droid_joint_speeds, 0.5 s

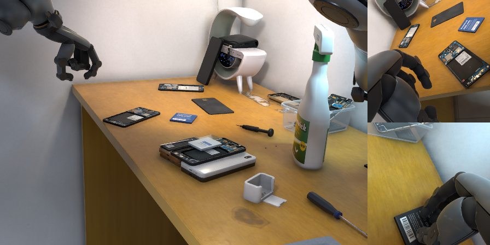R joints 32 53 -52 64 66 -25 1, 648 -413 22, 4 -1 -100, 98 21 4, 16, tips 17 31 124, 25 63 125, 6 63 125, -13 40 66. L joints 8 80 -57 127 5 -44 78, 441 258 101, 0 0 -100, -100 9 0, 14, tips 17 -25 108, 26 -68 109, 6 -44 75, -13 -41 67. Torso joints 722. Base. Camera -295 -581 377, 77 55 -32, 59 -81 4

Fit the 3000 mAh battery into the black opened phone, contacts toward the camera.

[-0.01, -0.01, 0.01, -0.01, -0.01, 0.02, 0.02, 0.84, 0.000, 0.000, 0.000, 0.000, 0.000, 0.000, 0.000, 0.000, 0.000, 0.000, 0.000, 0.000, 0.00, 0.00, 0.00, 0.00, 0.00, 0.00, 0.00, 0.85, 0.000, 0.000, 0.000, 0.000, 0.000, 0.000, 0.000, 0.000, 0.000, 0.000, 0.000, 0.000, 0.000, 0.000, 0.000, 0.000]
